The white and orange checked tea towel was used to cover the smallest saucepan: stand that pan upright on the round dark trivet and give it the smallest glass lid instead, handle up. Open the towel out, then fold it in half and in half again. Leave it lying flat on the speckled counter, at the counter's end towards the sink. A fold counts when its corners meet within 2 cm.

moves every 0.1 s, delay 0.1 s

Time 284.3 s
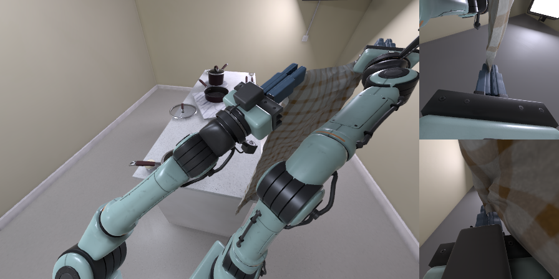C543 R619519371552482583415500553006e533560281 L536520318577453542449493586006e438592262

R479528532497496501500 L479527532509494503500
R476528536498495501500 L476528536508493504500
R475528538498495501500 L475527538507493505500
R475528538498495501500 L475528538505493505500
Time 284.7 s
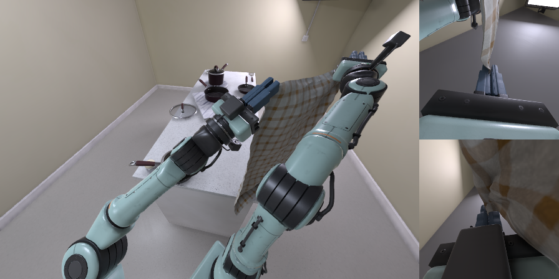C543 R612528382548485586413500548006e534560280 L530529328576451542444483581006e434596263

R476529538498495501500e502502510 L476528537504493505500
R476529537498495501500 L475529538502492505500
R476530537498495501500 L475529538501492505500
R475530537498495501500 L475530538501492506500
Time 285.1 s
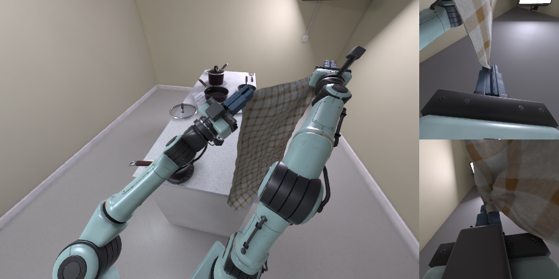C543 R605537393544487589410500544006e534561283 L522538339576453546439476576006e432597263

R476530536498495501500 L476530536501493506500
R477529535498495501500 L477529535500493505500
R478528534498495500500 L478527534500493505500
R481523529498496500500 L482523529500494504500
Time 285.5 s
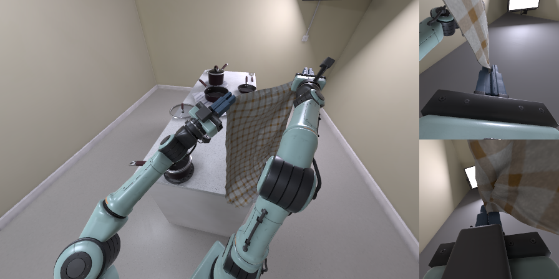C543 R596548407538490592407500538006e536563290 L513549353574458553434471569006e431599264

R486517521499497500500 L486517521500496503500
R492510512 L492510512500497502500
R496505505
R498502502500499500500
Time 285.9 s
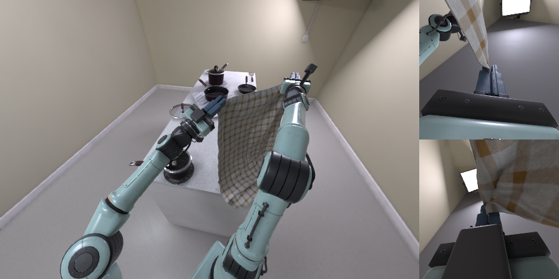C543 R592554414535491593406500535006e537564293 L509555360573461556432469566006e432600264

L500500500500500500500
R500500500
hold
hold
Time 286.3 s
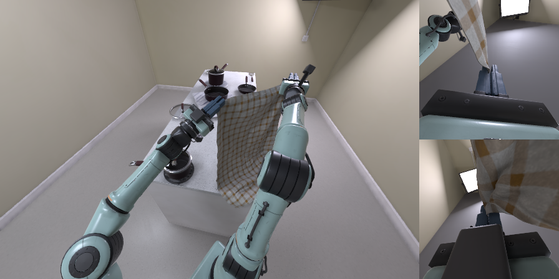C543 R592555414534491594406500534006e537564293 L508555361573461557432468566006e432600264

hold
hold
hold
hold
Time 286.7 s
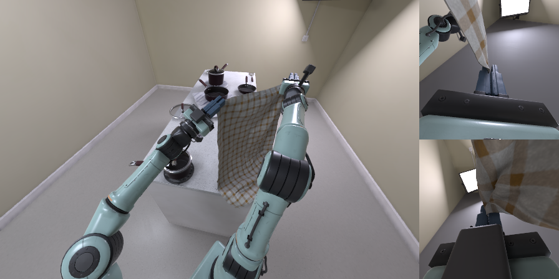C543 R592554414534491594406500534006e537564293 L509555361573461556432468566006e432600264

hold
hold
hold
hold
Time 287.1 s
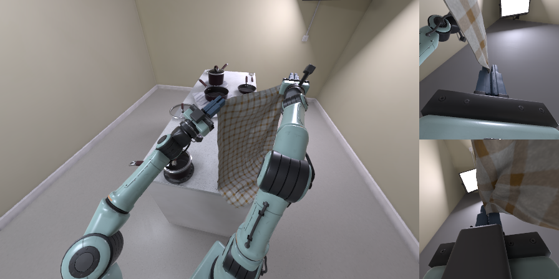C543 R592554414534491594406500534006e537564293 L509555361573461556432468566006e432600264

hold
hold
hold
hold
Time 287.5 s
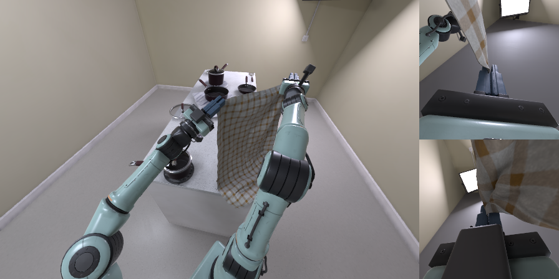C543 R592554414534491594406500534006e537564293 L509555361573461556432468566006e432600264

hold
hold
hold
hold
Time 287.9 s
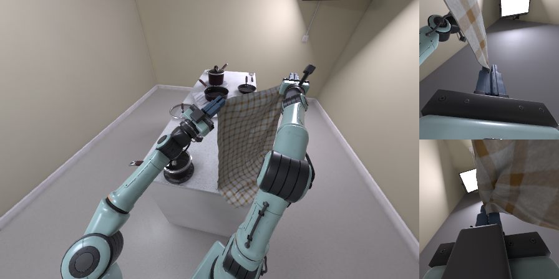C543 R592554414534491594406500534006e537564293 L509555361573461556432468566006e432600265

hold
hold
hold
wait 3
R497501505500499500500 L497501505500499501500
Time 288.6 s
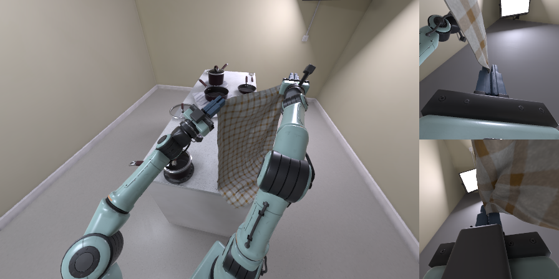C543 R592554414534491594406500534006e537564293 L509555361573461556432468566006e432600264

R494502511500498500500 L494502511500497502500
R488504522500495500500 L489504521500493503500
R484507531500493500500 L484507531500490505500
R480513537499490500500 L480513538500487507500
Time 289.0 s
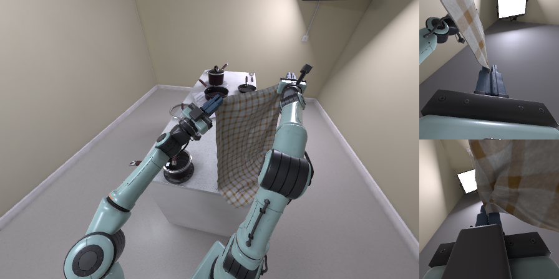C543 R588555420530491595405500530006e539566297 L506556366570463561429466562006e434599265

R478519540499489500500 L478519540499487508500
R479524538498489500500 L479524538498488507500
R481526533498489501500 L481526534497489507500
R486522525498492501500 L486522525497492505500
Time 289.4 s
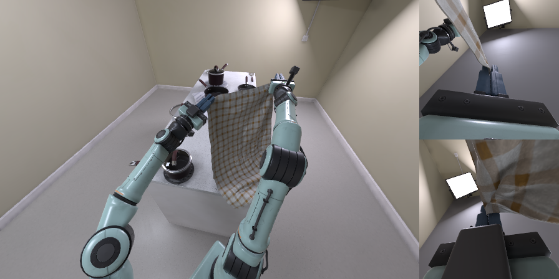C543 R581563433518493598402500518006e543571306 L498563379564470571424461552006e440600268

R490516517499494501500 L490515517498494504500
R495508508499497500500
L497503504
hold
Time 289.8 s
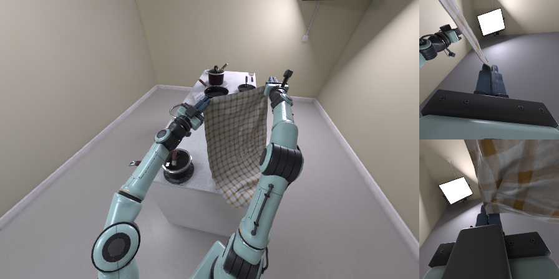C543 R579567437513495599401500513006e545574309 L496567384561474575423459549006e442601269

R500500500 L500500500
hold
hold
hold
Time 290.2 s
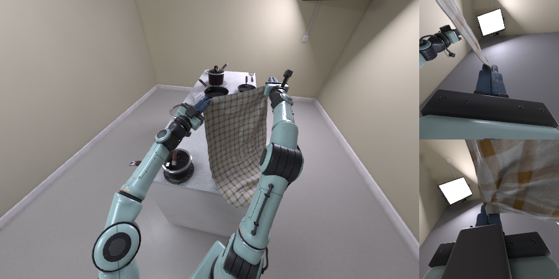C543 R579567437513495599401500513006e545574309 L496567384561474575423459549006e442601270

hold
hold
hold
hold
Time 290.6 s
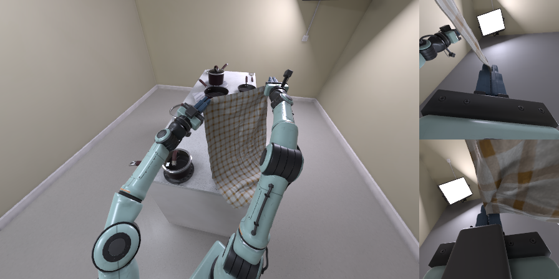C543 R579567437513495599401500513006e545574309 L496567384561474575423459549006e442601270

hold
hold
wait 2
R498500503501499500500 L498500503500498500500
R495499506502499500500 L495500506501496500500
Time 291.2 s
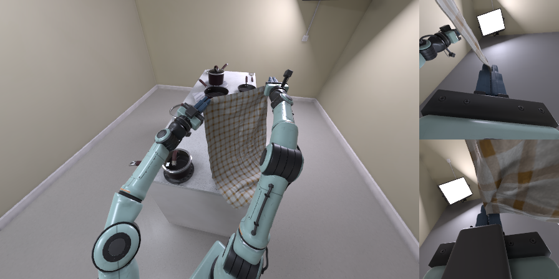C543 R579567437512495599401500512006e545574309 L496567384561474575423459549006e442601270

R491499513504498499500 L491499512501492499500
R488498517506498499500 L488498517502489499500
R485497521507497499500 L486497521503487498500
R486497521508497500500 L485497521503486498500
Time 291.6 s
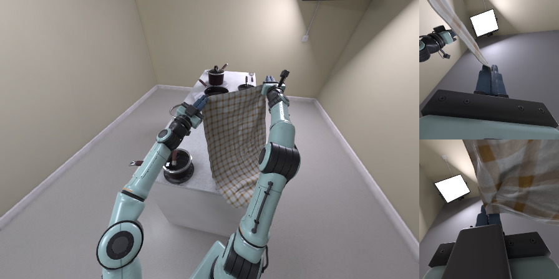C543 R575566442510489599401500510006e546577313 L493567389552471580418459539006e444603272

R488497518506497500500 L487498518502488498500
R491498513505498500500 L490499513501491499500
hold
L497499503
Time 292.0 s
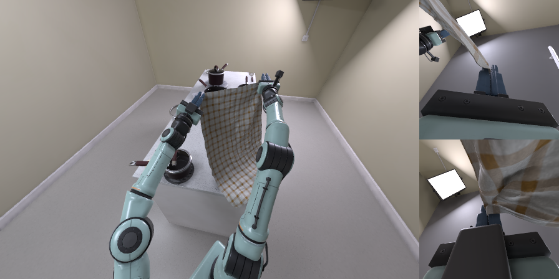C543 R572566448507483598400500507006e546581318 L489566394542469585413460529006e448607274

hold
R500500500
hold
hold
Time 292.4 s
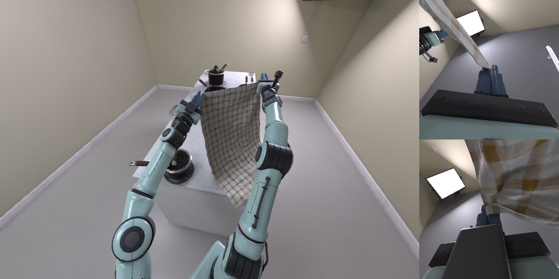C543 R572566448507483598400500507006e546582318 L489566394542469585413460528006e449606274

hold
hold
hold
hold
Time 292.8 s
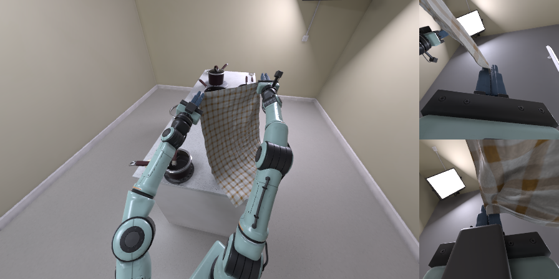C543 R572566448507483598400500507006e546582318 L489566394542469585413460528006e449606274

hold
hold
hold
hold
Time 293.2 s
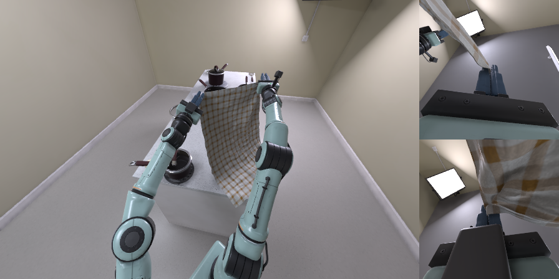C543 R572566448507483598400500507006e546582318 L489566394542469585413460528006e449606274

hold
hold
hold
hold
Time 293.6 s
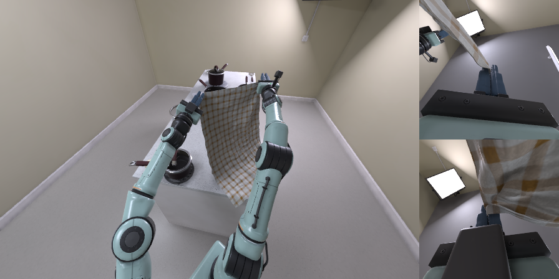C543 R572566448507483598400500507006e546582318 L489566394542469585413460528006e449606274

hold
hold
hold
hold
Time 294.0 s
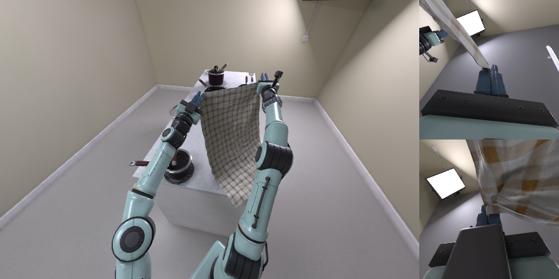C543 R572566448507483598400500507006e546582318 L489566394542469585413460528006e449606274

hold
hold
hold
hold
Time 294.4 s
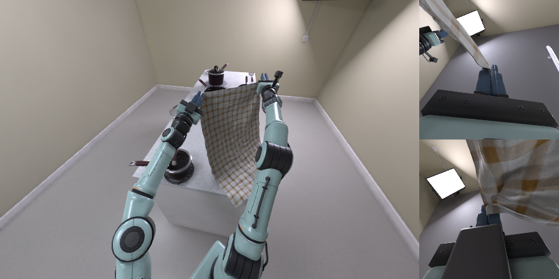C543 R572566448507483598400500507006e546582318 L489566394542469585413460528006e449606274

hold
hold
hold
R500506499499500500500 L500506499
R500514499496500500500 L501514497498501501500
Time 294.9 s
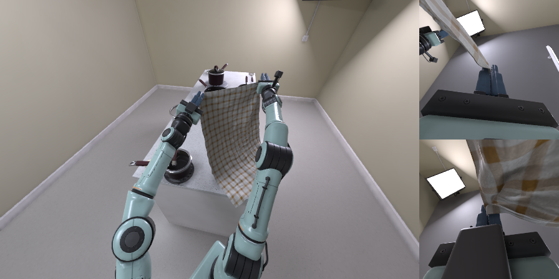C543 R572566448507483598400500507006e546581318 L489566394542469585413460528006e448607274

R500528498493500500500 L502529494496502502500
R499539497490500500500 L503540490494503503500
R499550496487500500500 L504550487493504504500
R499554496486500501500 L504552486493504505500
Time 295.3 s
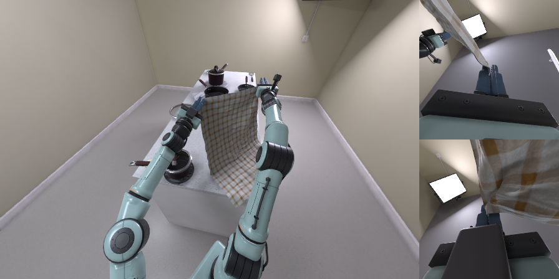C543 R571575447507491599400500507006e545580316 L490576392545474586415459532006e438613273

R500554494485500501500 L506554485493504508500
R501553493486500501500 L507553484494503511500
R502551492486500501500 L508552483494503513500
R503551491487500501500 L509551483495502516500
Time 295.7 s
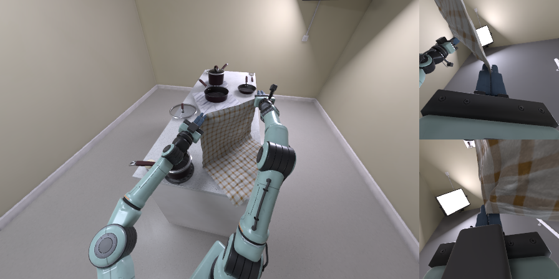C543 R572593445507508599400500507006e546579315 L492594387550485585420454539006e428618271

R506549487486500501500 L511548480496503518500
R510547482486501501500 L514546477498504519500
R517542474486503502500 L518542471501506520500
R521539468486505502500 L522539467503508520500
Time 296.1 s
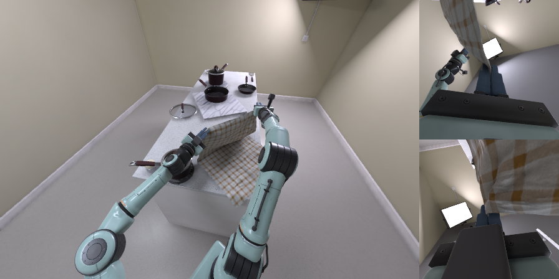C543 R574610440508524597400500508006e547578313 L496610380555499584433440544006e423617267

R525537463487506502500 L524537465505509521500
R526536462486507502500 L525537464505510521500
R526536462487507502500 L525536464506510521500
R525536463486507502500 L525535465506510520500
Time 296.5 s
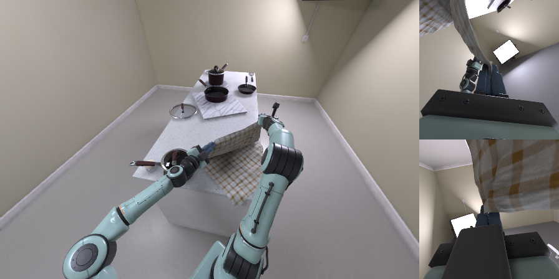C543 R582623428514539591401499515006e547575309 L504623368562509578454424546006e419615264

R525536464487507502500 L524536466506510519500
R524536465487507503500 L523536466506510517500e499495497
R524536466487508504500 L522536467507510516500
R522536467487508504500 L522535467507511514500
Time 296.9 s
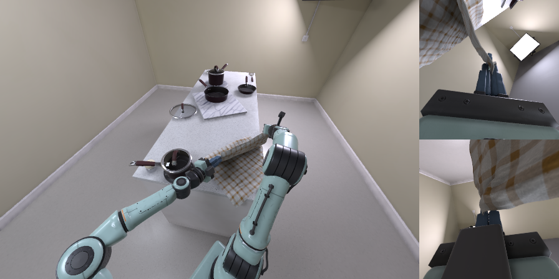C543 R590633417519551584403500522006e546573307 L511634358567517572474414544005e418615263

R522535467487509504500 L522535468507511513500
R521536468487509504500 L522535469507511513500e502503503
R522536468488509504500 L522535469507510513500
R522536468488509505500 L522534469508511513500
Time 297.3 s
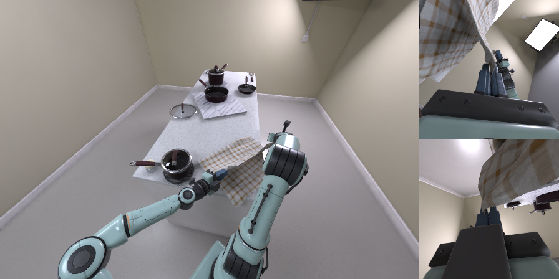C543 R598647405525566571406499533006e547574308 L519647345573523564496407537005e418616264

R522535469488509504500 L521534469507510513500
R520532470488508504500 L519533471507510512500e510497506
R516526476491506503500 L516526476505508510500e510494505
R511518483493505503500 L511518484504506507500
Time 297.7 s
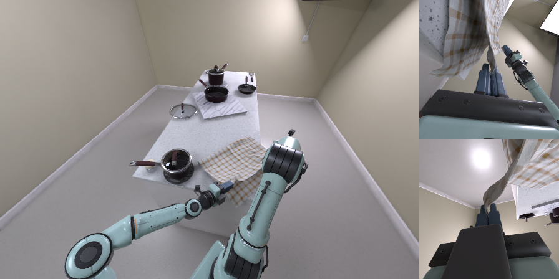C543 R605658394527576559409500543006e547576310 L526659335577528558514405528005e421616266

R507510491 L506509492502503504500
R502504496
L501501499
hold
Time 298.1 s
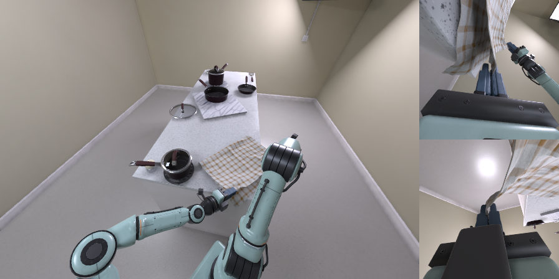C543 R607662391528579554411500546006e548577311 L528662332577531555520405525005e422616266

hold
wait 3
R501504499 L501503498501500500500
R502509497499500500500 L503506495503500499500
R503515494497500501500 L505511492505501498500
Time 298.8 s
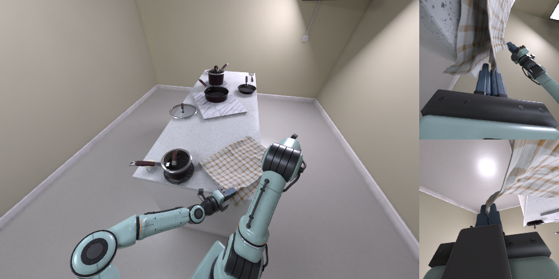C543 R607663391528579554411500546006e548577312 L528663331577530556520405524005e422617267

R504519493496500502500e509506504 L507513491506501497500e496525505
R504522492496500502500e510507504 L507514490507501496500e496528505
R504522491497500502500e510508504 L508515489507501496500
R504523491497500502500 L508515488507501496500
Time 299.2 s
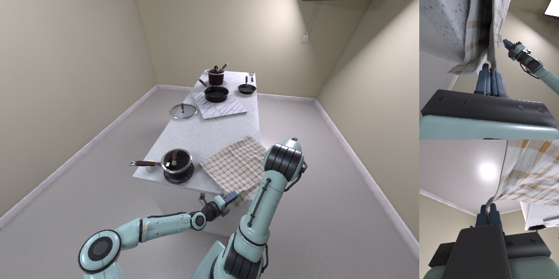C543 R609670388526582551411500545006e551579313 L531668328579523557516403517005e420626268

R503522491496500502500 L508515488507501496500e500526504
R504519492 L506513490506500497500e501521503
R503515494497500501500 L505510492505500497500e501517503
L503506496e500513501
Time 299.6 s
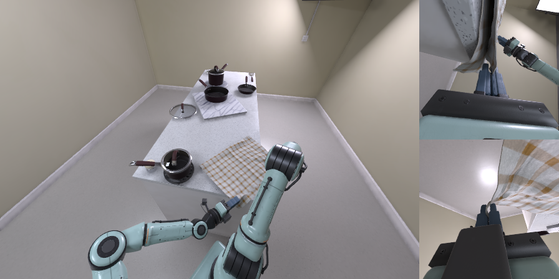C543 R610677385525584548411500545006e553582315 L533672324580515558512401509005e420634269

R501504498
hold
R500501500
hold
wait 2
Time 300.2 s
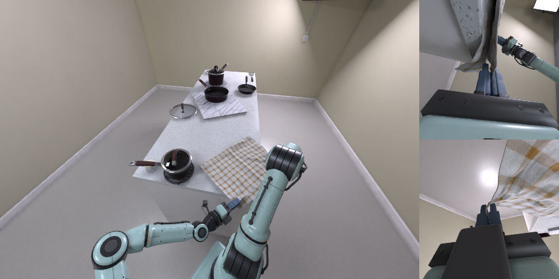C543 R610678385524585547411500545006e553582315 L533673324580514558511401508005e420636269

hold
R498503499499500501500
R495506499498500501500
R492511498497500502500
R490514497496500502500
R490514497496500502500
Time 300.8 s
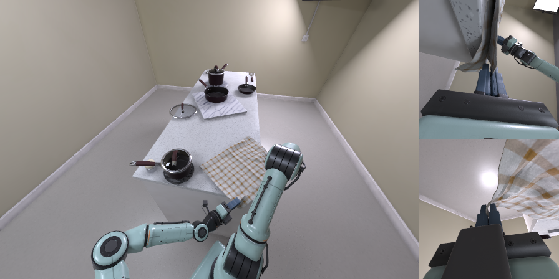C543 R608680385523586545411500545006e553583317 L533673324580514558511401508005e420636269

R492511498496500502509
R495507499
R497503499499500500515
hold
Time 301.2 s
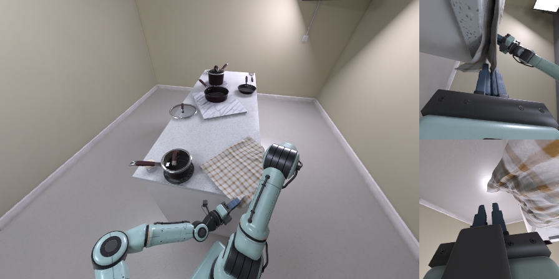C543 R606684384521588542411500545029e552584318 L533673324580514558511401508005e420636269

R500499499500500500500
R500494498
R500486495499501501500
R498471489499503501500
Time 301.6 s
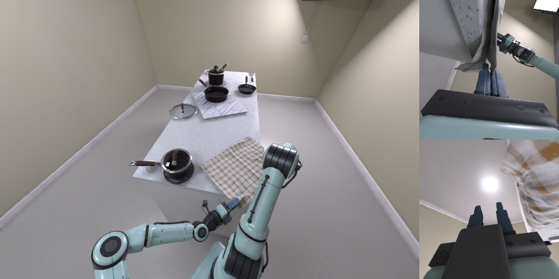C543 R606683383521588542411500545030e551583317 L533673324580514558511401508005e420636269

R495459483498504501497
R488455474497506502500
R482461469495507504500
R484475476496506503500
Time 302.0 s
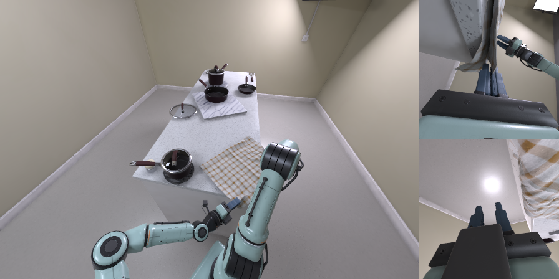C543 R603670377522590538413500550027e545574309 L534673324580514558511401508005e420636269

R491488487e490491490
Re492499502
hold
Re492502508
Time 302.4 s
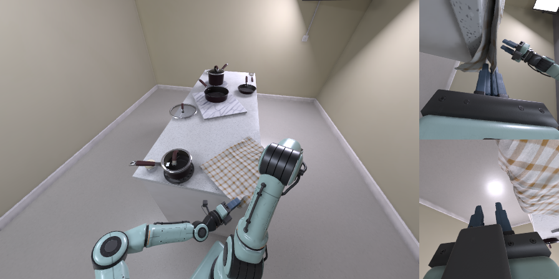C543 R600665373522591535415500553027e542572307 L534673324580514558511401508005e420636269

Re491503509
R500500500e488504511
Re488504510
Re488505511
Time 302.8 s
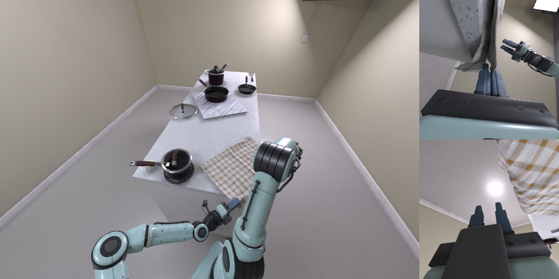C543 R600665373521591535415500553027e540573309 L534673324580514558511401508005e421636269

Re487505512
Re485507515
Re483509516
Re481511518
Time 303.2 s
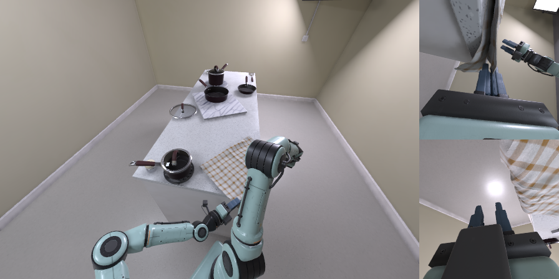C543 R600665373521591535415499553027e535574313 L533673324580514558511401508005e420636270

R492500491498502502494e479505510
R478498476496506504500e474494496
R463496461493510506495e465488486
R455495452492512507500e455488484
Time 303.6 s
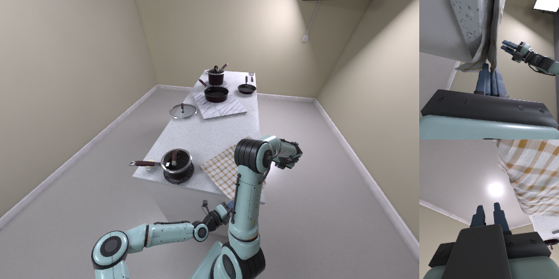C543 R597665370521592533417499555021e528576317 L533673324580514558511401508005e420636269

R453494449491513507494
R452494448491513508500
R452494449491513508500
R451495448491513508500
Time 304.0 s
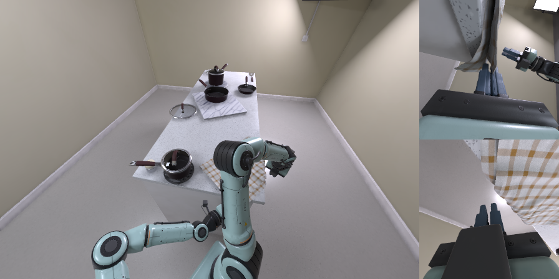C543 R580663352516597520427498568010e507574311 L533673324580514558511401508005e420636270

R455497451492513507490
R459501456492511507500e460509489
R468509466494509506500
R479522478495505504500
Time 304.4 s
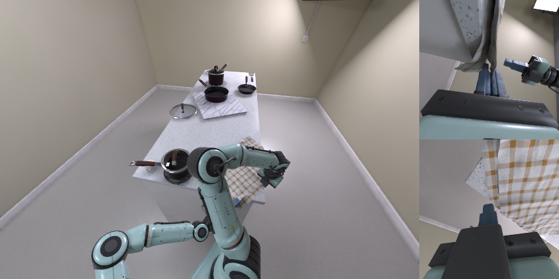C543 R567662338511599511436499577000e494576308 L534673324580514558511401508005e420636270

R488530489497503502500
R494530496
R497522499
R499512499
